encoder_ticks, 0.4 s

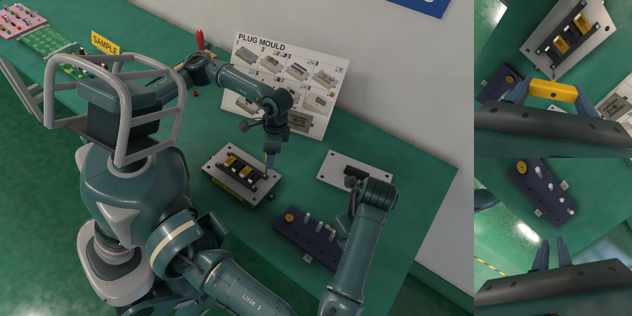R joints 130 76 -108 104 -75 109 -46, 381 -401 182, -1 0 -100, 97 -24 -1, 16. L joints 104 2 -82 83 -77 99 -138, 407 -70 158, 0 -1 -100, 66 75 -1, 75. Torso joints 260. Base. Camera -48 -517 944, 37 49 -79, 82 -57 2
3529,2907,823,3236,1196,3284,1523,16,3228,2074,1113,2992,1171,3178,475,75,260,0,0,2048

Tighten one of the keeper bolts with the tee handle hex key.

3528,2908,823,3237,1195,3284,1523,16,3260,2081,1074,2994,1207,3150,1001,66,260,0,0,2048
